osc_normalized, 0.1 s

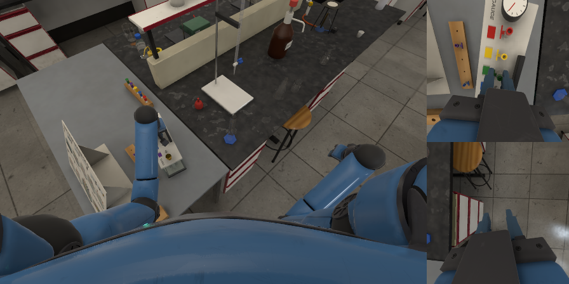R 357 -529 225, 37 -30 -88, -63 -77 0, 36. L 536 230 175, 23 11 -97, 43 -90 0, 19. Base. Camera 96 -4 885, 48 -3 -88, -6 -100 0

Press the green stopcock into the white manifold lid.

[0.000, 0.000, 0.000, 0.000, 0.000, 0.000, 0.23, 0.000, 0.000, 0.000, 0.000, 0.000, 0.000, 0.27, 0.000, 0.000, 0.000]
